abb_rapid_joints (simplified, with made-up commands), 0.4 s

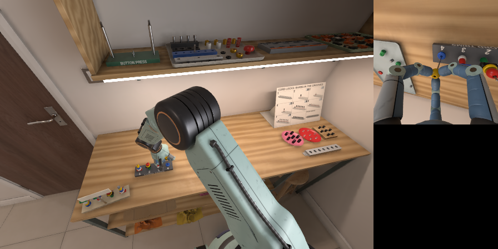R joints -34 45 97 -30 39 -5, 473 243 87, 15 -23 -96, 47 87 -14, 15, tips 0 -15 132, 13 7 132, -13 8 132. Torso joints 320. Base. Camera 49 197 774, 70 -11 -71, -16 -99 0
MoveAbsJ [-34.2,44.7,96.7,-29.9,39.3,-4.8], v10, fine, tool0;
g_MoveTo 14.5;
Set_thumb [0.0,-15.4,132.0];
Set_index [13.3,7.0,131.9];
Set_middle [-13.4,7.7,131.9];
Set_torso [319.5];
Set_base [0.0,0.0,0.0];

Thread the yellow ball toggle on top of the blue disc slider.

MoveAbsJ [-34.2,45.4,96.7,-30.4,38.6,-4.2], v20, fine, tool0;
g_MoveTo 0.4;
Set_thumb [0.0,-12.2,130.0];
Set_index [7.9,3.4,128.0];
Set_middle [-7.0,4.1,127.6];
Set_base [0.0,-0.1,0.0];
